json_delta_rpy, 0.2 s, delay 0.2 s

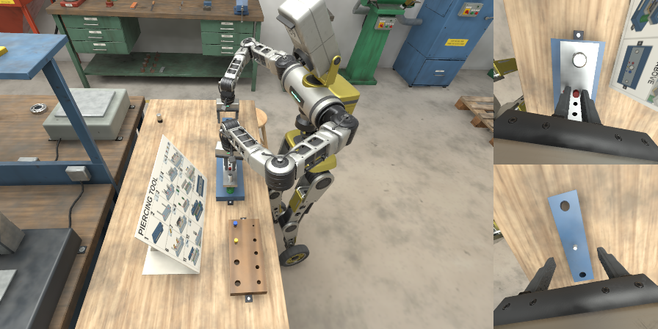R 303 -292 79, 0 0 -100, 97 -26 0, 79. L 392 56 111, 0 0 -100, 91 -42 0, 19. Base. Camera 607 769 921, -26 -64 -73, -95 32 5

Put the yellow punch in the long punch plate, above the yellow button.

{"left": {"position": {"x": 3.0, "y": 17.7, "z": 27.0}, "rotation": {"roll": 0.0, "pitch": -0.1, "yaw": -0.7}, "grip": 0.20}}
